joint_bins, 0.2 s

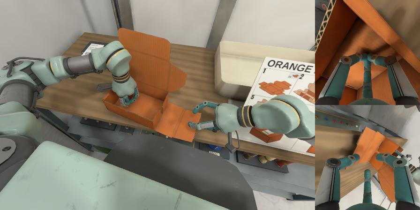R joints 54 47 -65 133 -124 69 156, 368 -35 909, 8 71 -70, 8 69 72, 46, tips 0 -30 146, 27 16 147, -28 16 147. L joints 61 55 -67 123 -146 121 86, 400 263 855, 1 0 -100, 45 89 1, 0, tips 0 7 144, 6 -3 144, -6 -3 144. Torso joints 340. Base. Head 19 55. Camera 91 23 1363, 54 18 -82, 32 -95 0

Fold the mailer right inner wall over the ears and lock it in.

119 132 126 124 127 120 120 86 128 127 128 128 128 128 128 128 128 128 128 128 128 128 128 128 0 128 128 128 128 128 128 128 128 128 128 128 128 128 128 128
